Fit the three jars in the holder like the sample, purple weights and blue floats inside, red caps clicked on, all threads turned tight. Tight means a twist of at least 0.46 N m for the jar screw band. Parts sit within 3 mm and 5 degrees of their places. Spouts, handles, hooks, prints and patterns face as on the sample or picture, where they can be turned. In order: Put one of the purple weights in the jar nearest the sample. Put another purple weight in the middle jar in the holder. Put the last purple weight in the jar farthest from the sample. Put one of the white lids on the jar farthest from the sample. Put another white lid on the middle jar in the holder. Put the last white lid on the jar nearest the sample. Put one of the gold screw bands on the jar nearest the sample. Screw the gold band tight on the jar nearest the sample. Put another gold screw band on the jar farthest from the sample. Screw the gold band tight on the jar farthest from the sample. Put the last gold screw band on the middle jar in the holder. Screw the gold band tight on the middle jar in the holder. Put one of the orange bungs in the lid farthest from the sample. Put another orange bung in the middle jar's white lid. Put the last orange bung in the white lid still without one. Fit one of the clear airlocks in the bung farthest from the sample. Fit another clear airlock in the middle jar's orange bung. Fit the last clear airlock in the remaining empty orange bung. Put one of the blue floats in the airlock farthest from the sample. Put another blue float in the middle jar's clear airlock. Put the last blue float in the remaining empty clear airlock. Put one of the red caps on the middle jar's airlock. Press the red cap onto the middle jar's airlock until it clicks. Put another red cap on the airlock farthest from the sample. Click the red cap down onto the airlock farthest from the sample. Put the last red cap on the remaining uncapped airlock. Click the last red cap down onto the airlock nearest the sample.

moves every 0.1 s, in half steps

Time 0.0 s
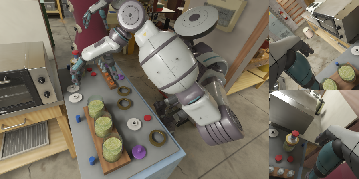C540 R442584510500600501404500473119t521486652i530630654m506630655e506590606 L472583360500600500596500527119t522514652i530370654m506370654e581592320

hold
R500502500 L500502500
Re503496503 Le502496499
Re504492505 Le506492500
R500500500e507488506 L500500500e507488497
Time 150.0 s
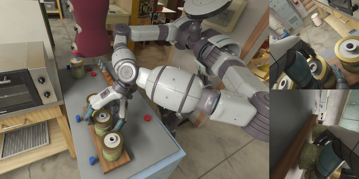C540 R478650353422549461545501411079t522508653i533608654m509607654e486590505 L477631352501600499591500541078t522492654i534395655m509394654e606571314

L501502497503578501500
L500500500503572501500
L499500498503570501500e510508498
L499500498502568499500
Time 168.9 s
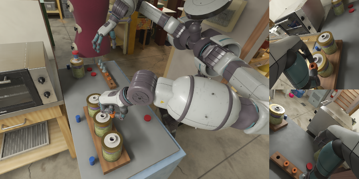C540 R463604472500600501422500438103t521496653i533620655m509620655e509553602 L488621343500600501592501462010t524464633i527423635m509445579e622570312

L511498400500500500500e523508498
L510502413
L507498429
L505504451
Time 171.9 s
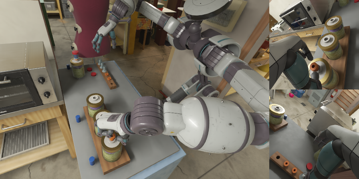C540 R463604472500600501422500438103t521496653i533620655m509620655e509554602 L490626323498600500593501462025t524473634i525411635m509444586e626574311

L497460514m500501506e494480502
L494470541t500499500m500501505
L491488567
L487502590499498498500
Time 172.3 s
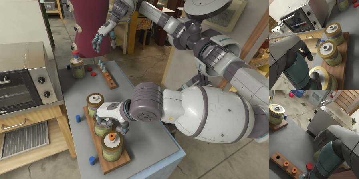C540 R463604472500600501422500438103t521496653i533620655m509620655e509553602 L489620329498600500593502462024t524473633i525411635m509445592e625571312

L484510600
L484514604500498500500e472484504
L484514604
L484512604501498502500
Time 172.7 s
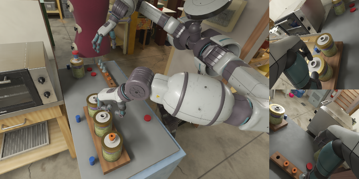C540 R463604472500600501422500438103t521496653i533620655m509620655e509553601 L485622354499600499593501464023t524472633i525411635m509446592e618568313

L484516604e454486509
L484514604502498499500e450482510
L486514604e444476515
L484514604500498500500
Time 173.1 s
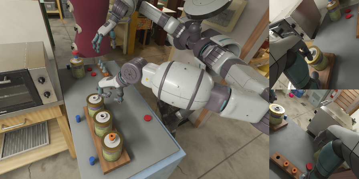C540 R463604472500600501422500438103t521496653i533620655m509620655e509553601 L482625374499600500594500465023t524472633i525411635m509446592e607564315

L484518604
L485524602501498502500e435488520
L484528600e429484527
L484530600500498500500e424484531
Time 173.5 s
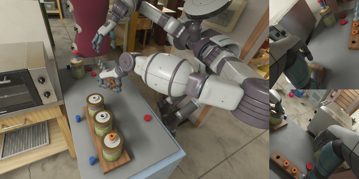C540 R463604472500600501422500438103t521496653i533620655m509620655e509553601 L478630399499600499594501466023t524472633i525411635m509446592e592561320

L485530602e421490534
L485528602503498501500e420496539
L483526603e421498540
L485528602500498500500e415502547
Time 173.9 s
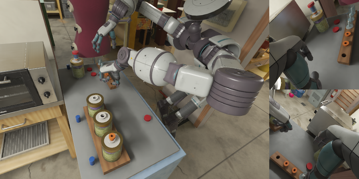C540 R463604472500600501422500438103t521496653i533620655m509620655e509554601 L474637421499600500595501468023t524472633i525411635m509446592e575559328

L484530600e415506551
L484530600501498502500e420504554
L484530600501498502500e421508557
L486526593e428510557
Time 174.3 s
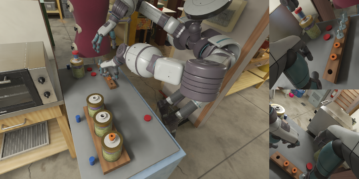C540 R463604472500600501422500438103t521496653i533620655m509620655e509553601 L471642440500600500595500469023t524472633i525411635m509446592e556560340

L487524580e437516554
L492524563501498502500e453512541
L494522545e465512532
L498514522
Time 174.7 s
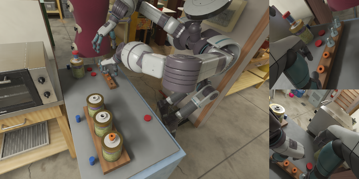C540 R463605473500600501422500438103t521496653i533620655m509620655e509554601 L469649458500600500595500470023t524472633i525411635m509446592e545563350

hold
hold
hold
L501514502502500499500
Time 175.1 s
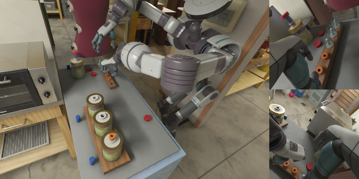C540 R463604472500600501422500438103t521496653i533620655m509620655e509553602 L469649458499600500595501470023t524472633i525411635m509446592e544563351

L503528503
L503538501
L502540499t500498500i500501500
L500534500t500495500i501505501
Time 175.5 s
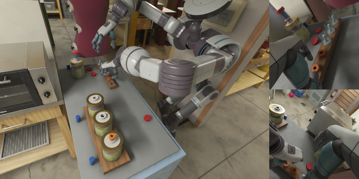C540 R463604473500600501422500438103t521496653i533620655m509620655e509553602 L469655459500600501596501470023t524472633i525411635m509446592e543568350

L500524500e495508504
L500512500i501505500e496500506
L503506501499500498500t500498500i500505500e498504501
Re501498502 Le497504499
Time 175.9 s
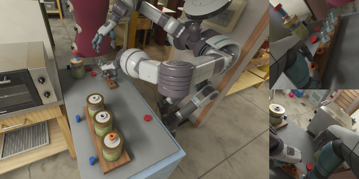C540 R463604473500600500422500438103t521496653i533620655m509620655e509554602 L469659459499600501596501470015t524467633i526418635m509446592e543570351

L502504499t500498500i500504501
Lt500498500i500504501
Lt500497500i501504501
Lt500502500i501504501
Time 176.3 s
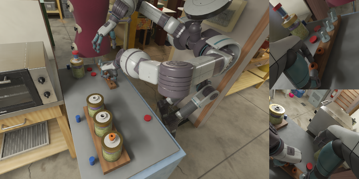C540 R463604472500600501422500438103t521496653i533620655m509620655e509553601 L469659459500600501596500470011t524465633i526422635m509446592e543570351

Lt500500499i500501500
Lt500497498i500502499m500500497
Lt500495498m500501496
Lt500495499i500503499
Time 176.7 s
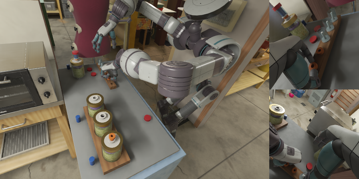C540 R463604472500600501422500438103t521496653i533620655m509620655e509553602 L469659459500600501596500470010t524464633i527423634m509446590e543570351

Lm500500496
Lm500500496
L502498499m500500496
L502490499m500500496
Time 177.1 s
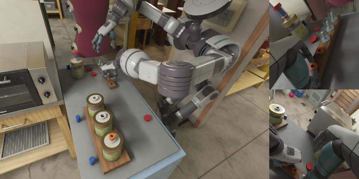C540 R463604472500600501422500438103t521496653i533620655m509620655e509553602 L469659459500600501596500470009t524464633i526423634m509446586e543570351

L500484500
L500478500i501504499m500500496
L501466497e507476495
Re500498500 L500456487m500499497e515468490
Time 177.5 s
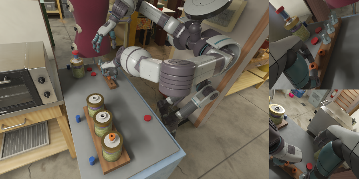C540 R463604472500600501422500438103t521496653i533620655m509620655e509553602 L469654458500600501596500470009t524464633i527423635m509446581e544567350

L501454463e532468473
L506460436e548476458
L504458415e566476443
L506460402e576480439
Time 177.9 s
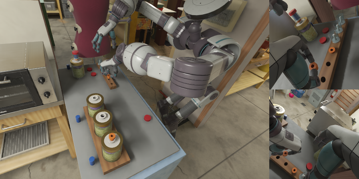C540 R463604473500600500422500438103t521496653i533620655m509620655e509553602 L470645449500600500596500470010t524464633i527423635m509445579e554561342

L507464399e578488441
L505460400e578486447
L505460400e578490451
L505462400501502497500e576494457
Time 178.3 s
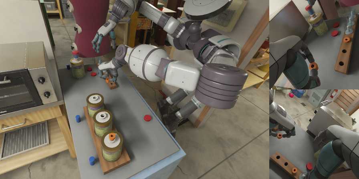C540 R463604472500600501422500438103t521496653i533620655m509620655e509554602 L471637427499600501595501470010t524464633i527423635m509445579e571558330

L505462400e574500459
L504462398e570502465
L506464397e569506468
L507462399e565502473
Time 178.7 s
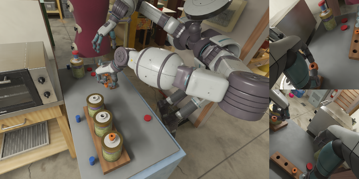C540 R463604472500600501422500438103t521496653i533620655m509620655e509554602 L473628402500600501595500469010t524464633i527423635m509445579e587559322

L505466400
L504472398
L505480393e552518480
L505488393e549512484
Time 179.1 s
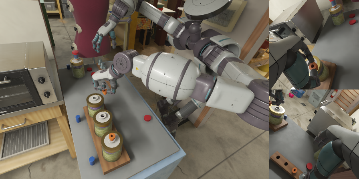C540 R463604473500600500422500438103t521496653i533620655m509620655e509554602 L474621379500600501595500469010t524464633i527423635m509445579e600562317

L506494397e542516486
L506496404e534516489
L505500417e529514491
L502500433e521510494
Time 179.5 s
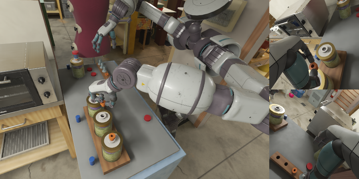C540 R463604472500600501422500438103t521496653i533620655m509620655e509553602 L476621359500600501595500469010t524464633i527423635m509445579e608565315

L501504452e516506496
L501508470
L501506485
hold
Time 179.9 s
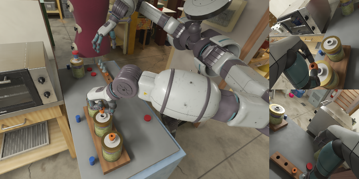C540 R463604472500600501422500438103t521496653i533620655m509620655e509554602 L476622351500600501595500470010t524464633i527423635m509445579e610566314

hold
Lt501496499m500499499
hold
L500508500
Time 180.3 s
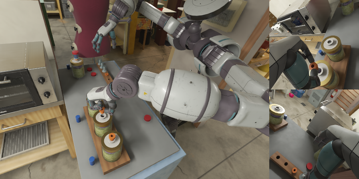C540 R463604472500600501422500438103t521496653i533620655m509620655e509554602 L476622351500600501595500470010t524464633i527423635m509444578e610566314

L501518502499502503500
L501526502
L500526500
L500522500
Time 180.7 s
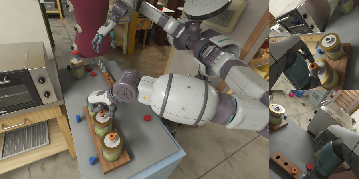C540 R463604472500600501422500438103t521496653i533620655m509620655e509554602 L476627351499600500595501469010t525464633i527423635m509444578e610568314

L500516500
L500510500
hold
hold
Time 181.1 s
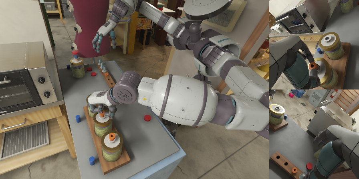C540 R463604473500600501422500438103t521496653i533620655m509620655e509554602 L476628351499600500595501469010t524464633i527423635m509444578e610569314

hold
R489500511 L500504500t501498500i500502500
R478500526 L500500500t500500501i500500501
R469498537 Lt500501500i500499500
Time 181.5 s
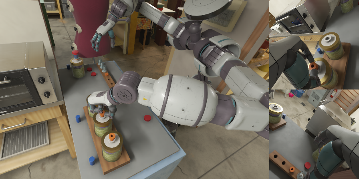C540 R460604476500600501422500438103t521496653i533620655m509620655e510555603 L476627351499600501595501469011t525465634i527423635m509444578e610569314

R465498543e519506527
R462498546 Lt500501499i500499499
R463500544 Lt500502500i500498500
R469506537 L500500500t500506501i499494500m500500501
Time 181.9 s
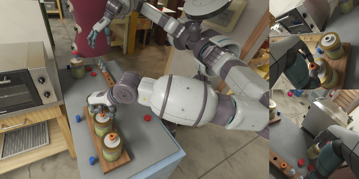C540 R453604485500600500422500438103t521496653i533620655m509620655e514557609 L476628351499600500595501469014t525467633i527421635m509444578e610569314

R475508529 L500496500t500509501i499490500m500501506
R487506516500500500500 L500490500t500506500i499492500m500500507
L500482500t500501499m500500507
R500498500500500500500 L500470506500498500500m500500507
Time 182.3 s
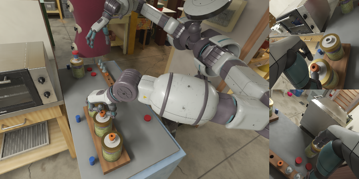C540 R450605488500600500422500437103t521496653i533620655m509620655e515559611 L476625351499600500595501469024t524473633i526412635m509444586e610568314

L500462517m500501506e497480503
L494472547500494500500m500501505e485478506
L490492576500490500500i499500500m500501503e473482508
L489512596500488500500m500500502e464480512
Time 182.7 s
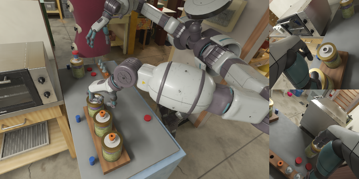C540 R450605488500600500422500437103t521496653i533620655m509620655e515558611 L475620361499600501596501473023t524472633i525412635m509446592e607564315

L488520605498486501500e456478514
L488520609498486501500e445478519
L488522609500486500500e438482521
L490524609500486500500e433482525
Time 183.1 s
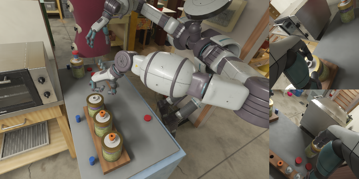C540 R450605488500600500422500437103t521496653i533620655m509620655e515559611 L472625387499600500599501485023t524472633i525412635m509445593e596560319

L490526609500488500500e430484529
L487528607501488502500e424486535
L487528607501486502500e417488542
L490528609500486500500e413488548
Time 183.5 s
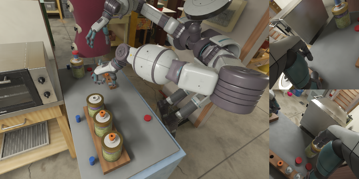C540 R450605488500600500422500437103t521496653i533620655m509620655e515559611 L469631410499600500600501495023t524472633i525412635m509445593e579556326

L488528609500486500500e411490553
L487526607501486502500e412496557
L489528607500488500500e411502564
L489528607500488500500e410502572
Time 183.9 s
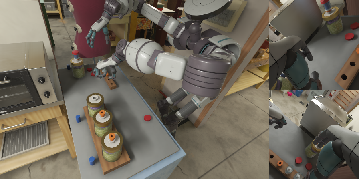C540 R450605488500600500422500437103t521496653i533620655m509620655e515559611 L467637431499600500600501504023t524472633i525412635m509445593e559555339

L488528609501486502500e412502578
L488528609501486502500e414508584
L489526607500488500500e420506588
L490526598500488500500e428508587
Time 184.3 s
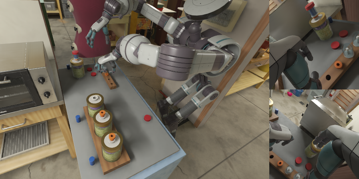C540 R450605488500600500422500437103t521496653i533620655m509620655e515559611 L464643454499600500599501514023t524472633i525412635m509445593e540556357

L492526586500490500500e439514581
L492522569501492502500e454514564
L495522549501494502500
L497512525
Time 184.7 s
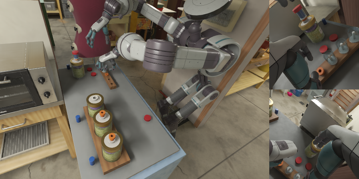C540 R450605489500600500422500437103t521496653i533620655m509620655e515559611 L462648471499600500598501521023t524472633i525412635m509445593e530559372

hold
L500500500500500500500
hold
L503504501
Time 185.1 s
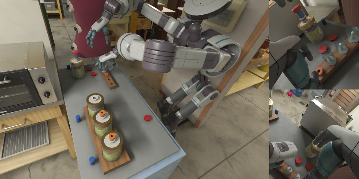C540 R450605488500600500422500437103t521496653i533620655m509620655e515559611 L462648471499600500598501521023t524472633i525412635m509445593e529560373

L504514500
L504528500501500497500
L504538500
L502540499t500499501i500501501e493522505
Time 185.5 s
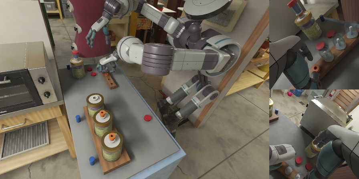C540 R450605488500600500422500437103t521496653i533620655m509620655e515559611 L463655471500600501598500521023t524472633i525412635m509445593e528564373

L500534500t500495501i501504501e492512507
L500526500i501505500
L500512500i501505500
Li500505500
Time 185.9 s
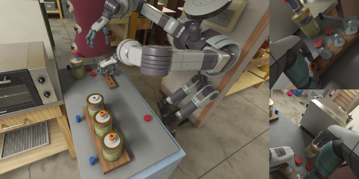C540 R450605488500600500422500437103t521496653i533620655m509620655e515559611 L463659471500600501598500521016t525467634i526417634m509445593e527566373

Lt500498500
Li500504501
Lt499497500i500504501
Lt499497500i500504501
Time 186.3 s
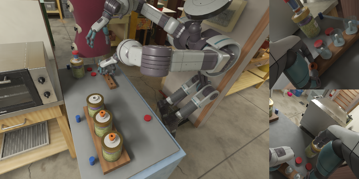C540 R450605488500600500422500437103t521496653i533620655m509620655e515559611 L463659471500600501598500521011t524465634i526422635m509445593e527566373

Lt500496500i501504501
Lt500500499i500501500m500500499
Lt501498498i501502499m500500496
hold
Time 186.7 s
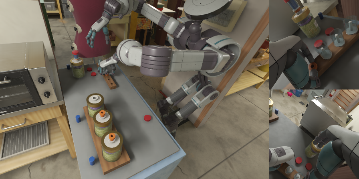C540 R450605488500600500422500437103t521496653i533620655m509620655e515559611 L463659471500600501598500521011t524465633i527422635m509445592e527566373

Lt501496498i500504499m500500496
Lt500496499m500500496
Lm500500496
L500498500m500500496
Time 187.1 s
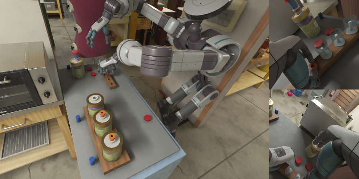C540 R450605488500600500422500437103t521496653i533620655m509620655e515559611 L463659471500600501598500521010t524464633i526423634m509445586e527566373

L500492500m500500496
L500484500
L502478499m500500496
L500466496
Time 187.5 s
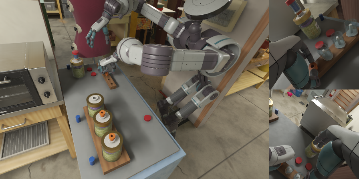C540 R450605488500600500422500437103t521496653i533620655m509620655e515559611 L463655471500600501598500521010t524464633i526423635m509445581e528564373

L500458487e513470489
L500458466m500499498
L501460440500498500500
L501464416e548482435
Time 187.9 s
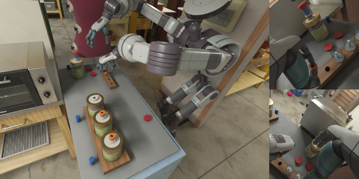C540 R450605489500600500422500437103t521496653i533620655m509620655e515559611 L463647464500600501598500521010t524464633i526423635m509444579e533559367

L498464404500496500500e557476429
L499464400e561480430
L499466402499498498500e562490432
L499466402499496498500e563490436
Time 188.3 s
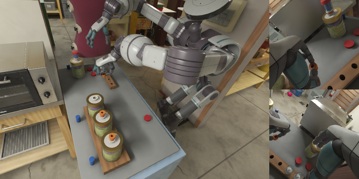C540 R450605488500600500422500437103t521496653i533620655m509620655e515559611 L463639440500600501597500524010t524464633i526423635m509444578e546555351

L499466400e567488439
L499464400500498500500e568490442
L501466399500496500500e566496447
L499466402e566498449
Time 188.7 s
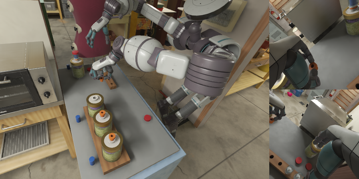C540 R450605488500600500422500437103t521496653i533620655m509620655e515559611 L463631418500600501597500526010t524464633i526423635m509444578e560554339

L499466402499498498500e563496457
L499466400499496498500e564498459
L499466400e562502462
L498472404500498500500e559504465
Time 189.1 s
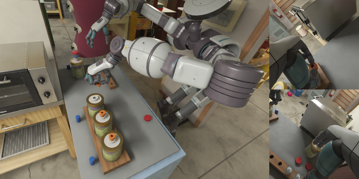C540 R450605488500600500422500437103t521496653i533620655m509620655e515559611 L463624397500600501596499528010t524464633i526423635m509444578e575554329

L498478409500498500500e551504472
L501488423e543506477
R500500500 L499494436498498501500
L498500456
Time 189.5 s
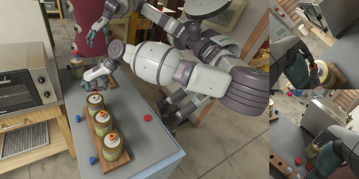C540 R450605488500600500422500437103t521496653i533620655m509620655e515559611 L463621382500600501596500529010t524464633i526423635m509444578e584555324

L499506470500498500500
hold
L500502496
hold
hold
